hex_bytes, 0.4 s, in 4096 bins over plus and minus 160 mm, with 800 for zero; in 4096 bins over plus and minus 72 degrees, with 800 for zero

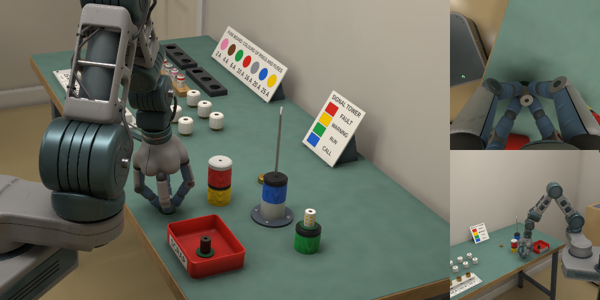R -84 825 1334, 12 98 13, 99 -13 7, 16, tips 0 -17 159, 19 0 157, 0 18 159, -18 0 158. Base. Camera 852, 2 47 88, 100 -5 0

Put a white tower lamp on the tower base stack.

8058057D6800800800FFF8008327E67B88007E08007BE7D483F8007E3800800800
